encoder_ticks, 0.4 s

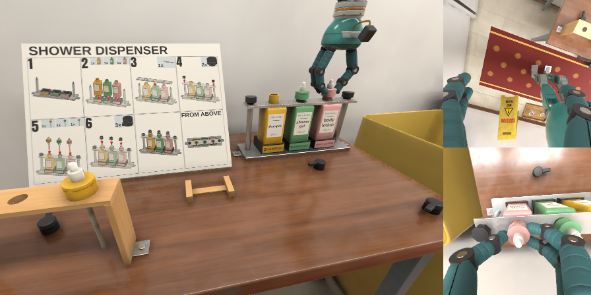R joints 82 75 -74 57 -81 86 106, 531 -521 167, 1 0 -100, 28 96 0, 24, tips 0 -20 145, 12 21 146, -12 20 146. L joints 65 93 -21 111 -69 115 -47, 343 380 352, 0 0 -100, 0 -100 0, 126, tips 0 75 145, 12 -74 147, -12 -74 147. Torso joints 480. Base. Head -27 27. Camera 190 -42 264, 79 -40 -45, -45 -89 0
2978,2904,1202,2699,1124,3023,3258,24,0,-20,145,12,21,146,-12,20,146,2785,3107,1807,3312,1267,3362,1512,126,0,75,145,12,-74,147,-12,-74,147,480,0,0,2048,1741,2356

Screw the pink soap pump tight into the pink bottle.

2980,2908,1193,2706,1132,3019,3812,9,0,-6,139,12,9,142,-12,9,143,2785,3107,1807,3312,1268,3362,1513,126,0,75,145,12,-74,147,-12,-74,147,480,0,0,2048,1741,2356
